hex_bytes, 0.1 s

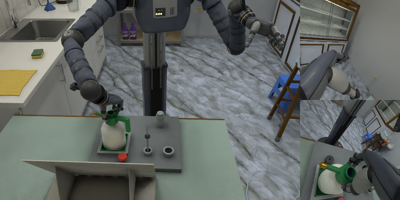R -176 699 846, 0 100 0, 49 0 87, 48, tips 15 15 124, 24 79 125, 6 77 125, -10 41 65, -21 39 59. L 420 419 911, -17 52 -84, -96 12 27, 96, tips 15 12 123, 21 -106 124, 4 -106 125, -13 -107 122, -28 -104 102. Base. Camera 899, -1 59 81, 100 2 0

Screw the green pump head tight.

8088087FD7F17F2A5AAB28008008008008008008008008008008007F380C8007EE800800800800800800000800800800800800800800800800800800800800800800800800800
